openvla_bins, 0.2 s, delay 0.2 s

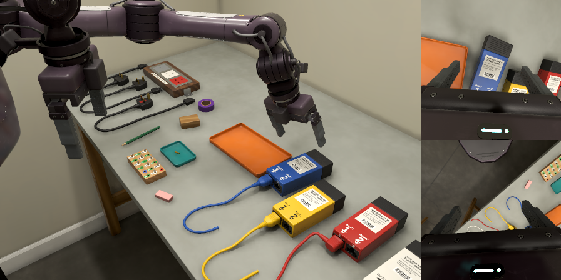R -197 -19 614, 4 81 58, 8 -58 81, 110. L 222 -10 943, 39 72 57, 66 21 -72, 110. Camera 672, -5 -81 -59

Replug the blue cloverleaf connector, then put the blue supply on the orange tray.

128 128 128 128 128 128 255 136 121 120 148 141 134 255
